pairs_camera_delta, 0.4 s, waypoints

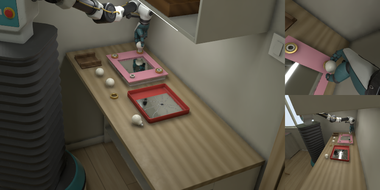R -13 -294 2144, 7 97 22, -34 -19 92, 50, tips 15 14 124, 24 79 126, 6 79 125, -10 41 66, -22 39 60. Base. Camera 1033, 6 -83 -55

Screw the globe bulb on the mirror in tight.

position x=+0 y=+0 z=+0 rotation rx=-0.6 ry=+3.0 rz=+2.1 grip=-27 thumb thumb_x=+1 thumb_y=+18 thumb_z=-3 index index_x=-1 index_y=-12 index_z=-2 middle middle_x=+0 middle_y=-10 middle_z=-1 ring ring_x=+0 ring_y=+0 ring_z=-2 little little_x=+1 little_y=+0 little_z=-2 | base forward=+0 left=+0 turn_left=+0.0
